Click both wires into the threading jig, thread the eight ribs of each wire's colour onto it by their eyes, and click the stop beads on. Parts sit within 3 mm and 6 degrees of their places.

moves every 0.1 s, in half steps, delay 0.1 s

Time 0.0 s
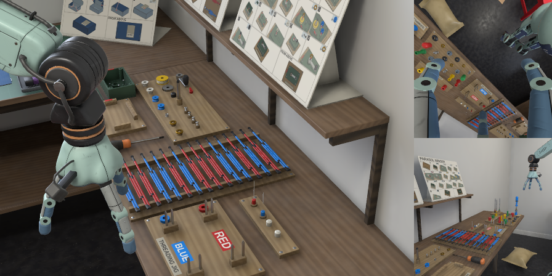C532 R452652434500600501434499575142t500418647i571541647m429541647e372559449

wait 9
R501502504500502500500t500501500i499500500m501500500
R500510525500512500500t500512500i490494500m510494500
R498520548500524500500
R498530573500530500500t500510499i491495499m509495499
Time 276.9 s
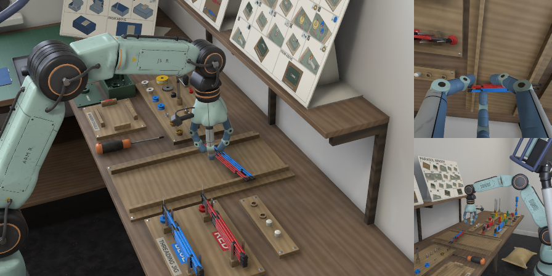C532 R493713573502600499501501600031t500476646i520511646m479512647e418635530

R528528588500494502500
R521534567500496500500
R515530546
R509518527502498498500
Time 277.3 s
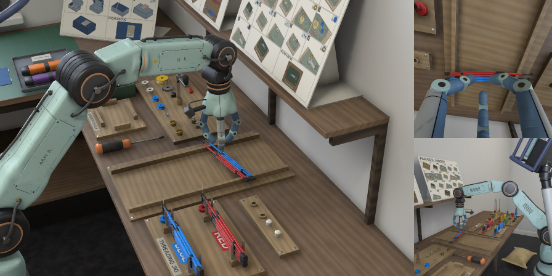C532 R499718592500600499496501600031t500476646i520511646m479512647e429646542

hold
R500502500
hold
hold
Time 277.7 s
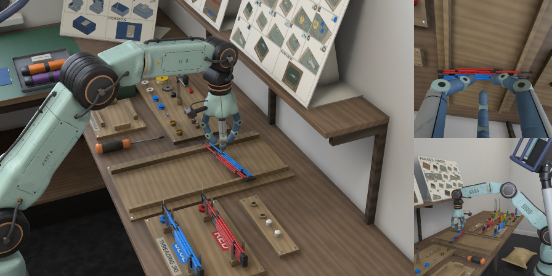C532 R500720595501600499495501600031t500476646i520511646m479512647e430648544

R484512516500500502500
R466526532498502504500
R455536541498502504500
R453538543498500504500
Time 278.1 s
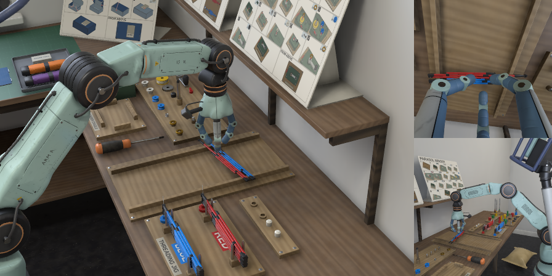C532 R495724599499600498496502600031t500476646i520511646m479512647e430649545

R462530536500500504500
R473524527500500504500
R486520513500500504500
R496518504
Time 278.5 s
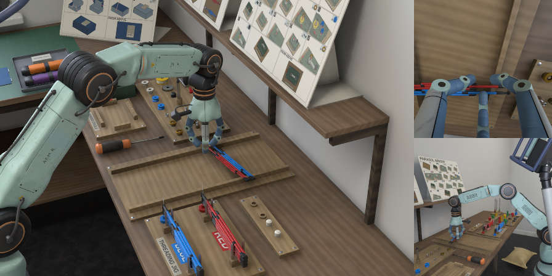C532 R487730606496600497496503600031t500476646i520511646m479512647e428650549

R496510498
R491504493
R479500486500492500500
R468500476500482500500
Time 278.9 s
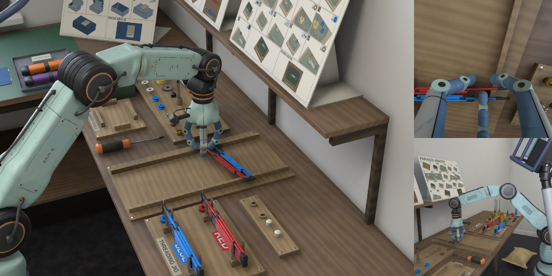C532 R486732605496600497495503600032t500476646i520511646m479512647e428650549

R467498470500476500500
R475498469500476500500
R496500479498478500500
R519500490498480500500
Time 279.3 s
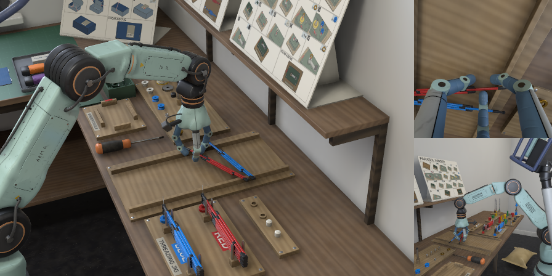C532 R480732599497600497478503598032t500476646i520511646m479512647e423643544

R534506486502488496500
R539510472507496493500
R543508459507500495500
R547504455
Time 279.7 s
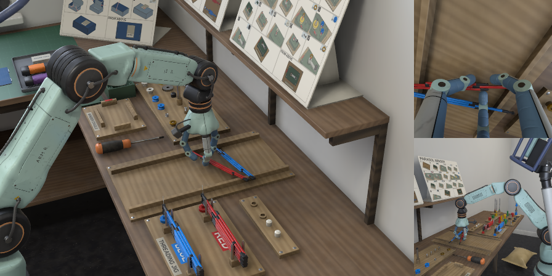C532 R487733595500600499471501596032t500476646i520511646m479512647e425644543

R531502471
hold
R500500500
hold
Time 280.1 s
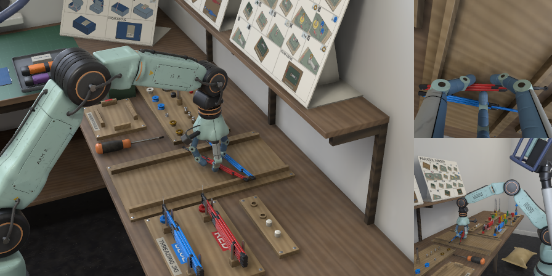C532 R493734590500600500471500596032t500476646i520511646m479512647e427644540

Rt500504500i496498500m505497499
hold
Rt500504500i496498500m504497500
Rt500504500i496498500m499500500
Rt500504500i500501500
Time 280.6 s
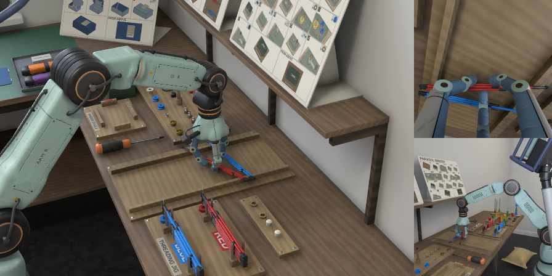C532 R493734590500600500471500596025t500479646i517510647m482511647e427644540

Rt500505500i501501500
Rt500505500
Rt500505500
Rt500505500
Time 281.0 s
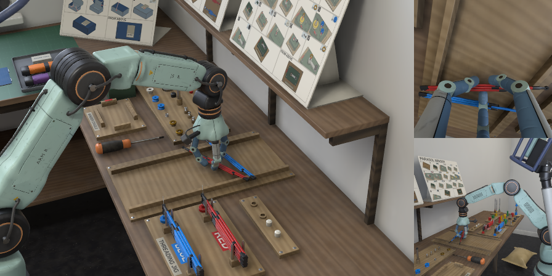C532 R493734590500600500471500596023t500484647i517510647m481511647e427644540

Rt500502498i496497498m505497498
Rt500503498i493496497m508495497
R500490500
R500474500t500504498m507495497
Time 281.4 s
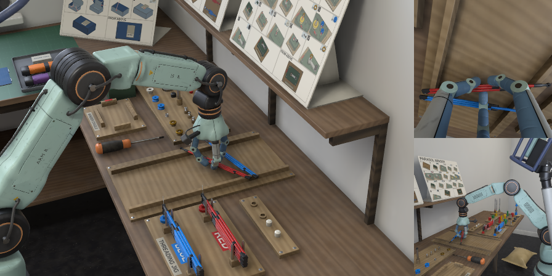C532 R493734590500600500471500596019t500486646i515508645m482511646e427644540

R500452498i497500499
R501434492i497501500
R503422476500506500500
R501426456500514500500
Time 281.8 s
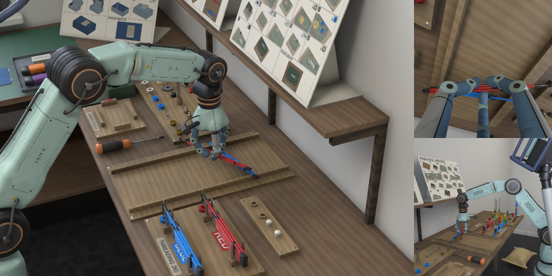C532 R493726589500600500471500596017t500487646i514507645m482511646e425642539

R504448430500516498500
R504476410500516498500
R505492402500516498500t500503499i496501499m506494497
R508498398500516498500
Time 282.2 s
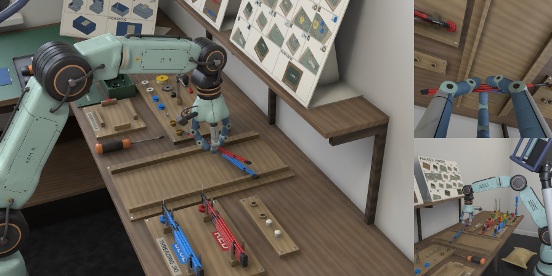C532 R494713578502600500480500598017t500487646i514507646m482511646e419636531

R505498400500516498500
R506498398500518498500
R505500400500516498500
R507500402500516498500
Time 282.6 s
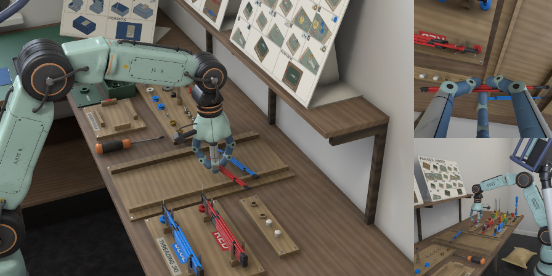C532 R495713553503600502495499600017t500487646i513507645m481510647e413631523

R505504400500516498500i498502499
R505510402500516498500
R504514412498516500500
R504516426498516500500
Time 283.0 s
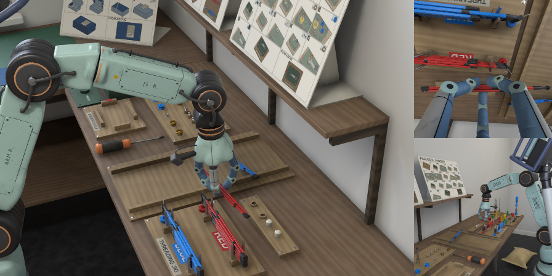C532 R496714532505600503507497600017t500487646i513508645m481511647e410629519

R504516448
R502512468
R500506486
R500502496
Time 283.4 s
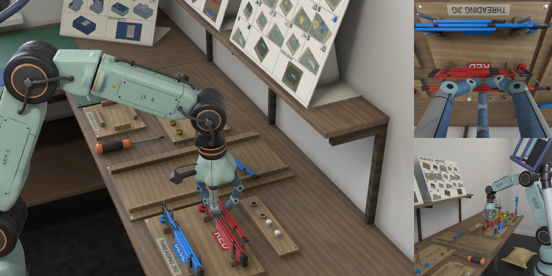C532 R497717519505600502514497599017t500487646i513508645m481511647e411629517

hold
hold
R500498496498502498500
R499496494
R498498496
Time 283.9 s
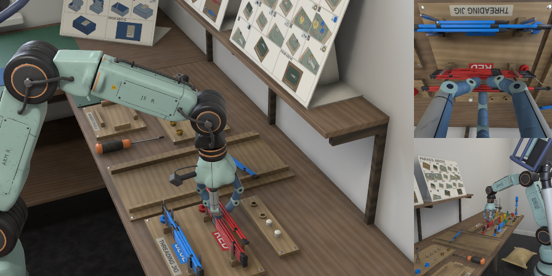C532 R497717518506600501514498599017t500487646i513508645m481511647e411629517

R500500498
hold
hold
R498500500
R498502500
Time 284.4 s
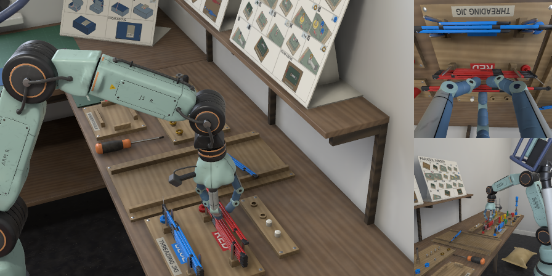C532 R497717518506600501514498599017t500487646i513508645m481511647e411629517

R498506500
R500508500
R500508500
R500508500
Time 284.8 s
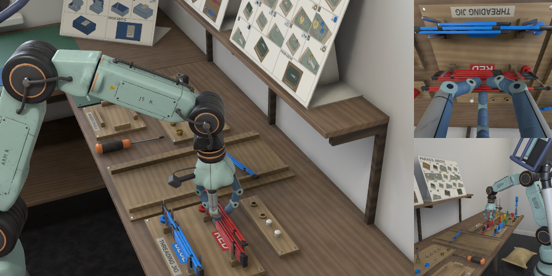C532 R497718518506600501514498599017t500487646i513508645m481511647e411629517

R500508500
R500510500
hold
hold
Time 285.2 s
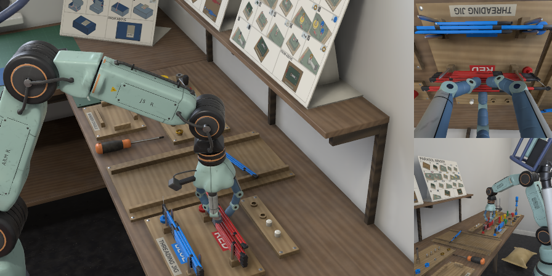C532 R497720518506600501514498599017t500487646i513508645m481511647e411629517

R500500500
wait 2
R500502500
R498504500500502500500
R498514498
R500520498
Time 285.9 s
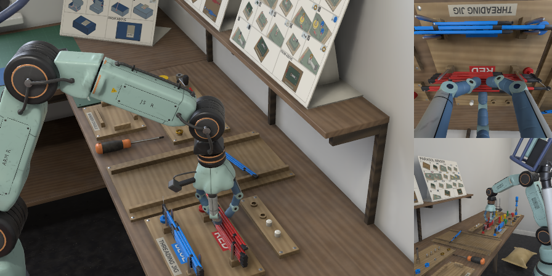C532 R497721518506600501515498599017t500487646i513508645m481511647e411629517

R500520500
R500512500
R500506500i499502501
hold
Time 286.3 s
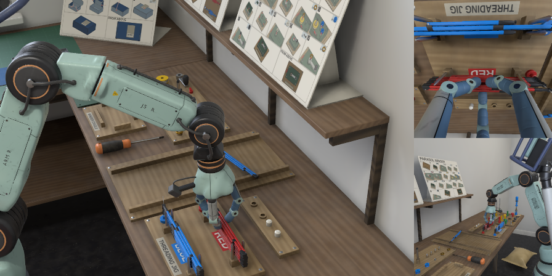C532 R497724518506600501515498599017t500487646i512507644m481510647e412630517

hold
R500500500
hold
hold
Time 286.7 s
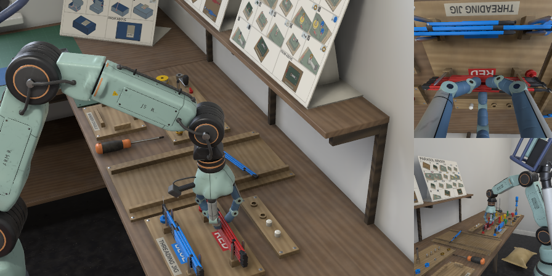C532 R497724518506600501515498599017t500487646i512507644m481510647e412630517

hold
R500500500
hold
hold
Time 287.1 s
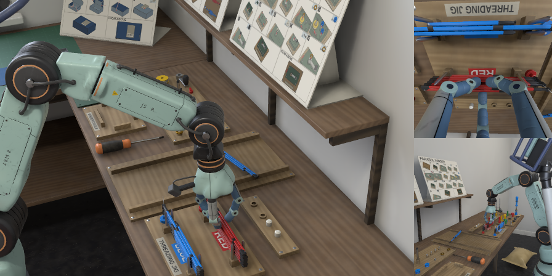C532 R497723517506600501515498599017t500487646i512508645m481510647e412630517

hold
R500502500t500502499i500501500m506496498
R500506500t500501500m502499499
R502508500t500499500i501501500m499501500
Rt500496500i504502501m497502500
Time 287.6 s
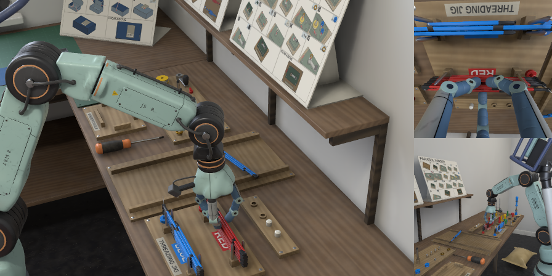C532 R497724518506600501515498599017t500487646i512507645m480511647e412630517

Rt500493500i506504502m496502500
Rt500491500i509505502m496503499
Ri511506503m499501499
Ri512507504m503499500
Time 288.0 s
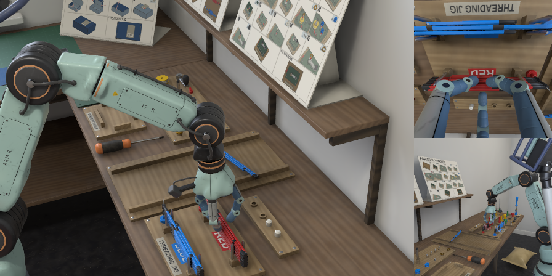C532 R497724517506600501515498599026t500480646i513508643m476513647e412630517

Ri504502501
Ri499499500
R500494500
R500474500i498499500
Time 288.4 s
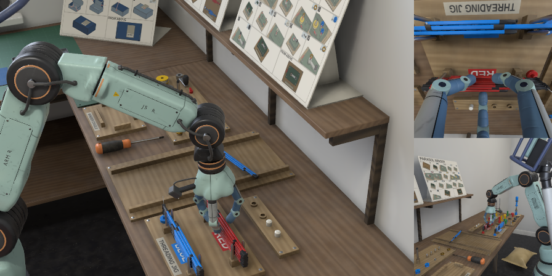C532 R497724518506600501515498599034t500477646i523513647m479512647e413630517

R501454508
R502446534
R507452565
R510472590500494502500
